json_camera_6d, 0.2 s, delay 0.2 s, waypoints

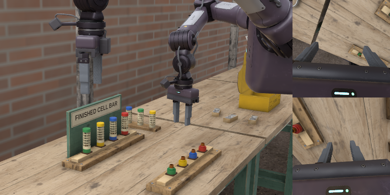R 127 82 1569, -2 97 23, -69 -18 70, 42. L -135 -34 1082, -2 97 24, 13 -23 96, 110. Base. Camera 549, 2 -97 -24
{"right": {"position": [0.127, 0.082, 1.569], "rotation": [-0.720, 0.145, -0.679, -0.694, -0.180, 0.697], "gripper": 0.042}, "left": {"position": [-0.135, -0.034, 1.082], "rotation": [-0.991, -0.053, 0.125, 0.134, -0.233, 0.963], "gripper": 0.110}, "base": [0.000, 0.000, 0.000]}

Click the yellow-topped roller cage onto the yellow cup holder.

{"right": {"position": [0.080, 0.056, 1.657], "rotation": [-0.772, 0.130, -0.622, -0.635, -0.195, 0.747], "gripper": 0.042}, "left": {"position": [-0.135, -0.034, 1.082], "rotation": [-0.991, -0.054, 0.124, 0.133, -0.233, 0.963], "gripper": 0.110}, "base": [0.000, 0.000, 0.000]}
